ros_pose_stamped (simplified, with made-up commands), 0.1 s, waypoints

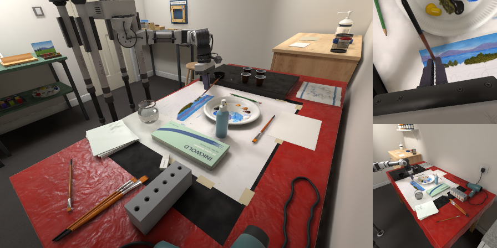R 767 54 65, 14 -1 -99, 8 -100 2, 5. Base. Camera 1239 -641 417, -55 61 -56, 76 64 -4
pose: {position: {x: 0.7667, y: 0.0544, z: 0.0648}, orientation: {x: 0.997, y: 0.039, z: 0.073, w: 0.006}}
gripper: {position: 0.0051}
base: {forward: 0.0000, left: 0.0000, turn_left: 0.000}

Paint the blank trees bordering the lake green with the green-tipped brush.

pose: {position: {x: 0.7589, y: 0.0541, z: 0.0711}, orientation: {x: 0.996, y: 0.039, z: 0.078, w: 0.004}}
gripper: {position: 0.0000}
base: {forward: 0.0006, left: 0.0000, turn_left: 0.000}
